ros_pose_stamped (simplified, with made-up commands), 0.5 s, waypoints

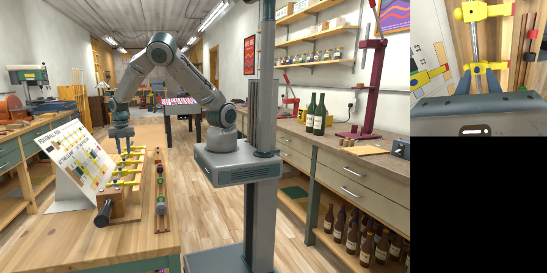R 507 -127 125, 0 -1 -100, -100 7 0, 30. Base. Camera 409 988 457, -25 -93 -25, -96 27 -3
pose: {position: {x: 0.5067, y: -0.1274, z: 0.1249}, orientation: {x: 0.683, y: -0.731, z: 0.004, w: 0.001}}
gripper: {position: 0.0303}
base: {forward: 0.0000, left: 0.0000, turn_left: 0.000}

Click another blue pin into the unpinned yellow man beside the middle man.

pose: {position: {x: 0.4528, y: -0.2081, z: 0.1484}, orientation: {x: 0.682, y: -0.731, z: 0.002, w: 0.002}}
base: {forward: 0.0001, left: 0.0000, turn_left: 0.000}
